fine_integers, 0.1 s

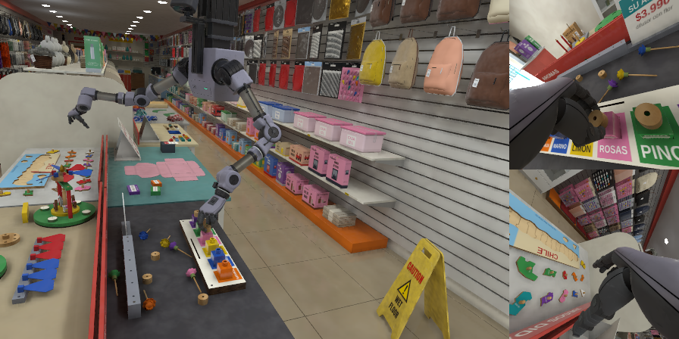R 542 -698 328, -35 -46 -82, 62 -77 16, 96, tips 15 -12 123, 26 105 124, 5 106 125, -16 106 122, -40 102 103. L 300 499 97, 0 1 -100, -98 -18 0, 26, tips 16 -26 124, 22 -67 125, 5 -65 125, -12 -43 55, -28 -40 51. Base. Camera 960 1614 745, -60 -75 -28, -79 60 8
54171,-69785,32842,25752,8379,-7090,9600,1503,-1205,12307,2592,10543,12444,500,10634,12532,-1610,10619,12174,-3972,10203,10318,30040,49933,9713,-24047,20077,100,2566,1569,-2570,12418,2228,-6725,12534,500,-6545,12506,-1178,-4285,5549,-2773,-4006,5057,0,0,0

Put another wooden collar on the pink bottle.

54154,-69825,32863,25743,8378,-7088,9600,1499,-1201,12307,2592,10539,12445,500,10631,12533,-1610,10615,12175,-3972,10200,10320,29967,49952,9616,-20802,23549,89,1072,1697,-4212,12018,2129,-5698,12256,500,-5849,12308,-1165,-4271,5574,-2739,-3956,5109,-5,8,1
